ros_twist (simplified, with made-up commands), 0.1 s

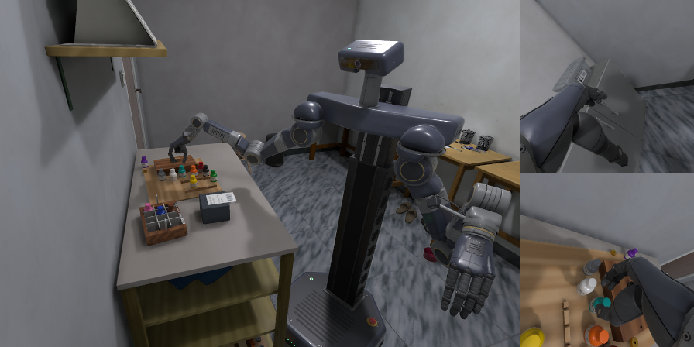R 361 -761 111, 0 0 -100, 58 -82 0, 32, tips 15 23 124, 24 70 126, 7 70 125, -10 40 66, -22 39 59. L 341 418 172, 20 4 -98, -96 -17 -20, 96, tips 15 12 123, 21 -106 124, 4 -106 125, -13 -107 122, -28 -104 102. Base. Camera 975 439 680, -63 -64 -44, -72 69 3

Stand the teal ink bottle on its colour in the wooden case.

right_twist: {linear: {x: -0.050, y: -0.061, z: -0.046}, angular: {x: 0.03, y: 0.00, z: -0.03}}
right_gripper: {position: 0.032}
right_thumb: {thumb_x: 0.000, thumb_y: 0.000, thumb_z: 0.000}
right_index: {index_x: 0.000, index_y: 0.000, index_z: 0.000}
right_middle: {middle_x: 0.000, middle_y: 0.000, middle_z: 0.000}
right_ring: {ring_x: 0.000, ring_y: 0.000, ring_z: 0.000}
right_little: {little_x: 0.000, little_y: 0.000, little_z: 0.000}
left_twist: {linear: {x: 0.000, y: 0.000, z: 0.000}, angular: {x: 0.00, y: 0.00, z: 0.00}}
left_gripper: {position: 0.096}
left_thumb: {thumb_x: 0.000, thumb_y: 0.000, thumb_z: 0.000}
left_index: {index_x: 0.000, index_y: 0.000, index_z: 0.000}
left_middle: {middle_x: 0.000, middle_y: 0.000, middle_z: 0.000}
left_ring: {ring_x: 0.000, ring_y: 0.000, ring_z: 0.000}
left_little: {little_x: 0.000, little_y: 0.000, little_z: 0.000}
cmd_vel: {linear: {x: 0.000, y: 0.000}, angular: {z: 0.00}}
